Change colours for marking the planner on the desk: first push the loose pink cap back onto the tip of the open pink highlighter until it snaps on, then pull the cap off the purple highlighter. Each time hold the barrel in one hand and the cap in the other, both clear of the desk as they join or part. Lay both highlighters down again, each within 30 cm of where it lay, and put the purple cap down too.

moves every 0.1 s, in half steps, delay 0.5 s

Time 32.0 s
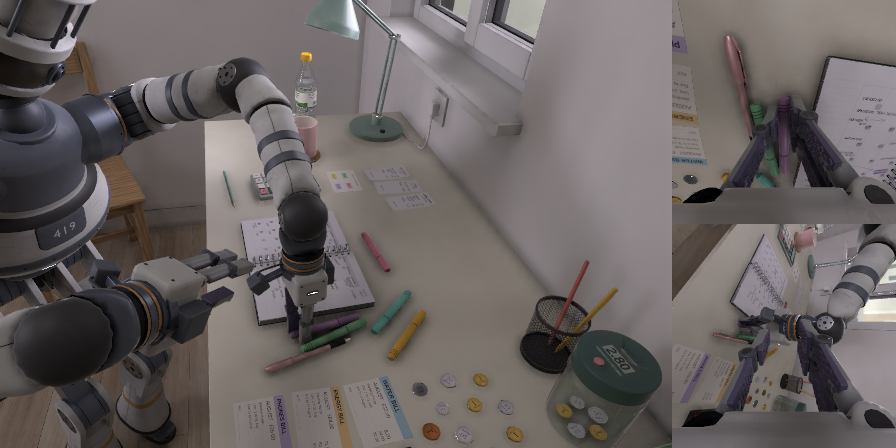C536 R471605358536545582533412534036e387601315 L494656384500600500460500592013e466573441

L460458533477584511500e519496581
L458464533475586510500e519508583
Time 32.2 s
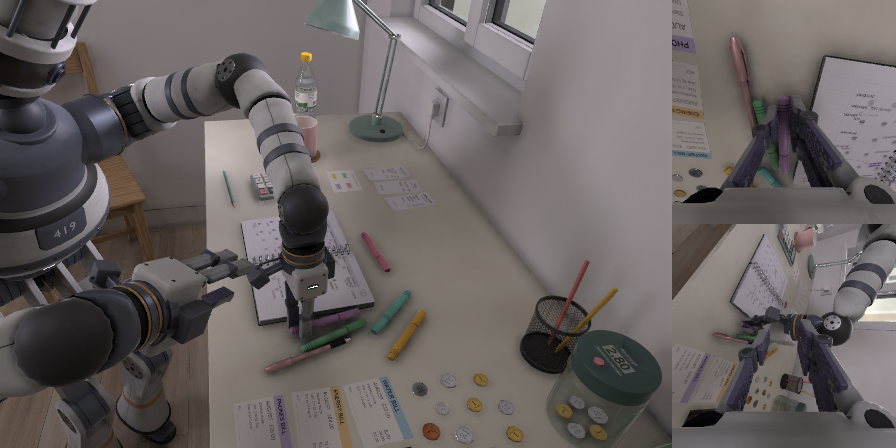C536 R471605358536545582533412534036e387601315 L494649384500600500461500592013e465569443

L456462531470586506500e517512581
L456464533468586504500e515518579
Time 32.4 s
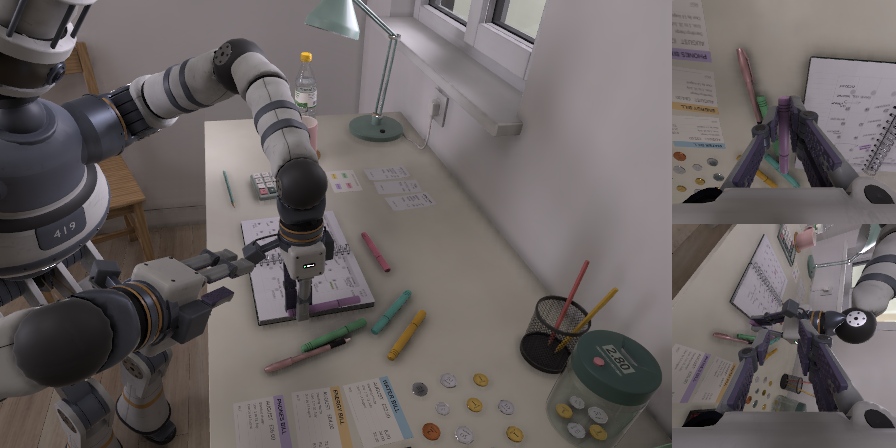C536 R471605358536545582533412534036e387601315 L492641385499600497470503595013e464566446

L458464533466584502500e513524577
R502502504 L458466533464582498500e512530569
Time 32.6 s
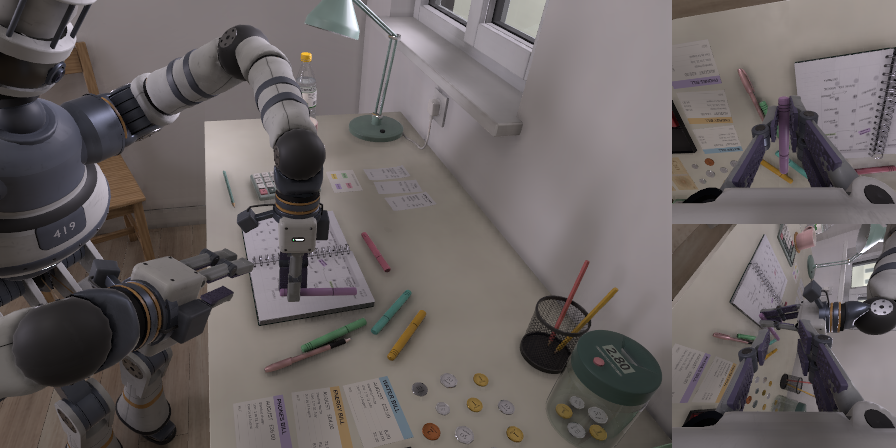C536 R471605358536545582533412534036e387602315 L488634389493599489501511599013e466564458

R507510516 L460466529464576496500
R512516529 L465466522466570496500
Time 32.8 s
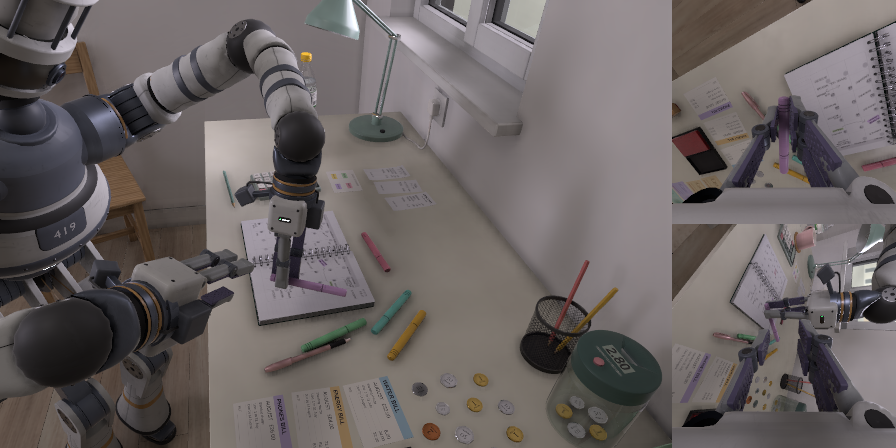C536 R471605358536545582533412534036e387602315 L484630392487598483529520594013e468564466

R516520535 L480474501474550498500
R514518531 L497482482484530499500
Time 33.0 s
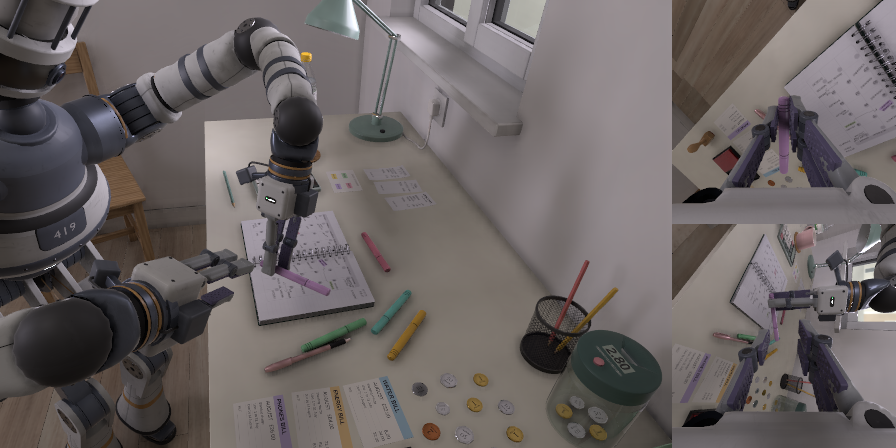C536 R471605358536545582533412534036e387602315 L480627394482596478549528583013e469565470

R509512519 L503490480
L501496490498504500500
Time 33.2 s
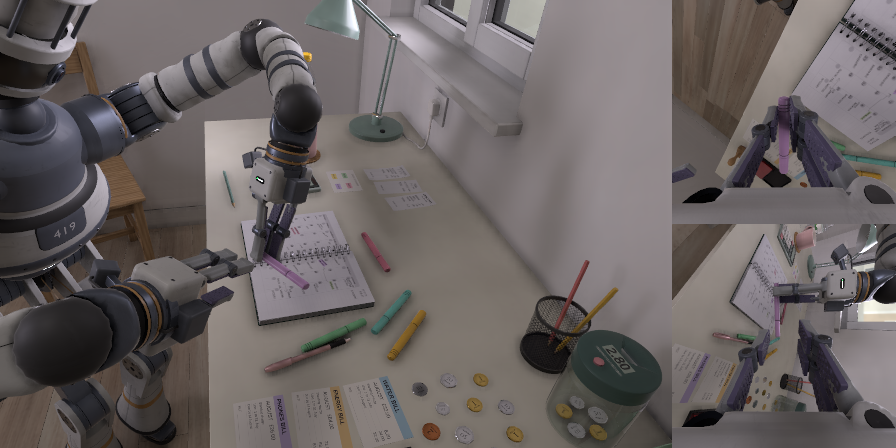C536 R471606358536545582533412534036e388602316 L475623398475592471573538557013e470569481

hold
hold
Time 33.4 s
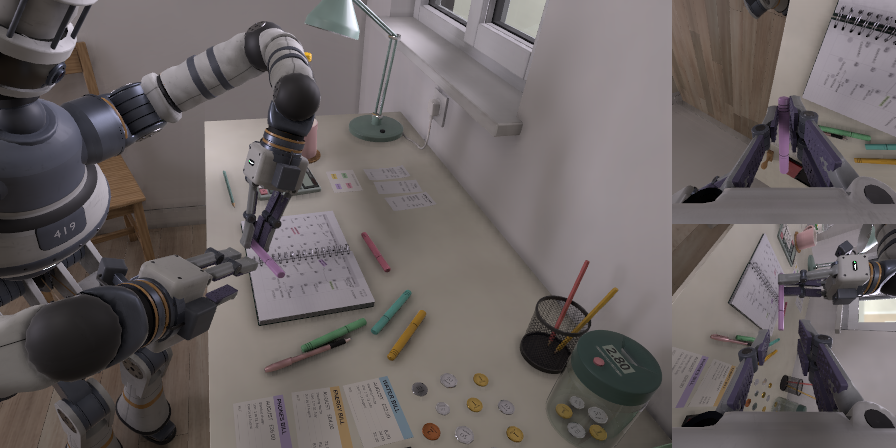C536 R472607361535545582533412534036e388602316 L472620400471590468582541539013e470570483

hold
R505506512
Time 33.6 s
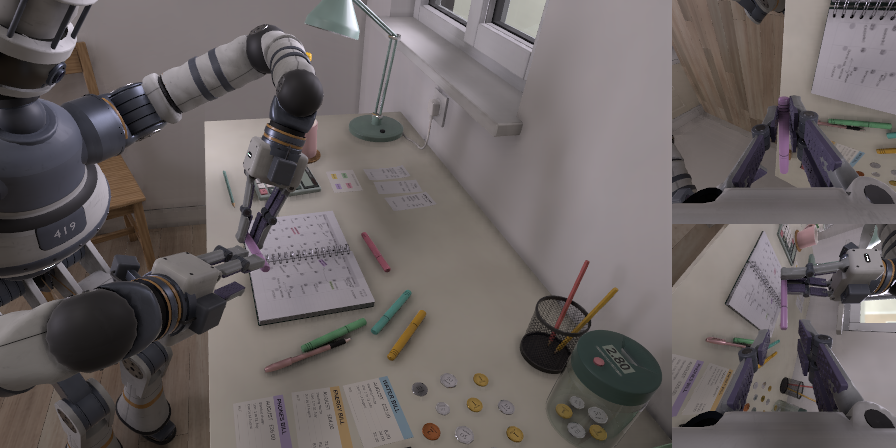C536 R474609364535546582533412535036e389603317 L472618398467588466587542527013e471571483

R509514523
R514520533
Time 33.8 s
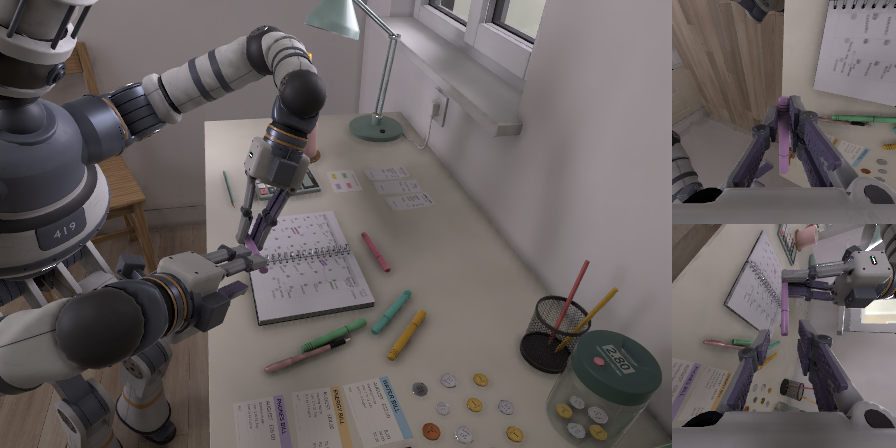C536 R474609365535545582533412534036e390604317 L472617397467588466587543525013e471571481

R514518533
R512516531
R510514525 L500500502
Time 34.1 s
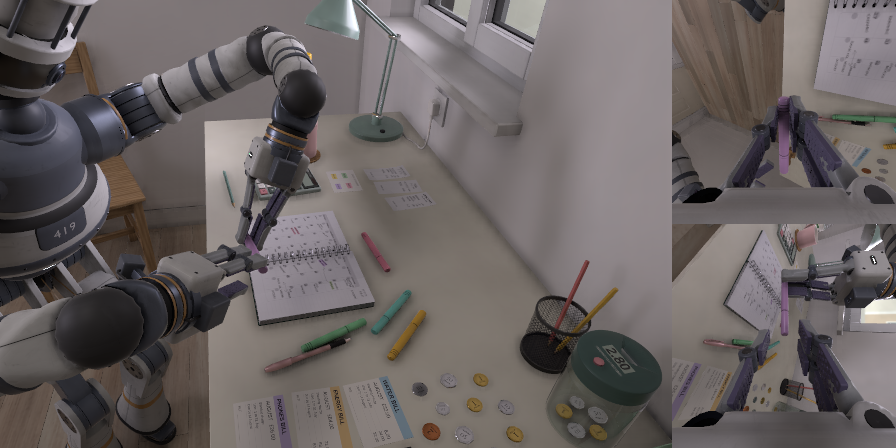C536 R474609365536545582533412534036e390604317 L472617397467588466587543525013e471571481

R507510514
hold
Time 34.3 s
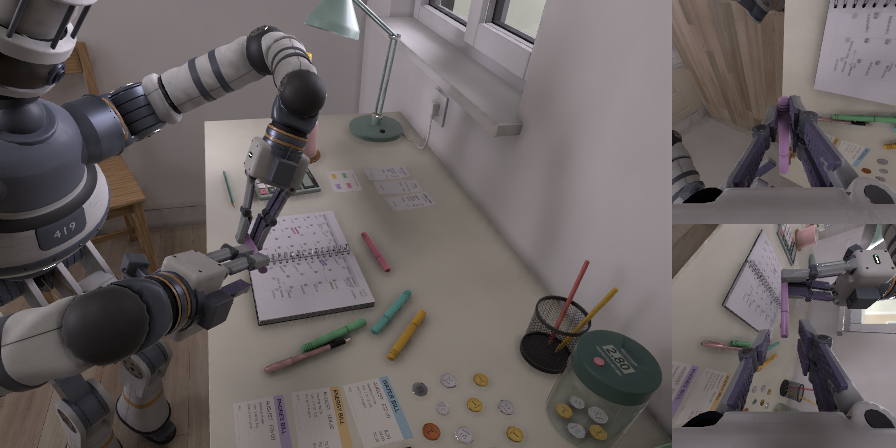C536 R475611367535545582533412534036e390604318 L472617397467588466587543525013e471571481

hold
R500498500500502500464
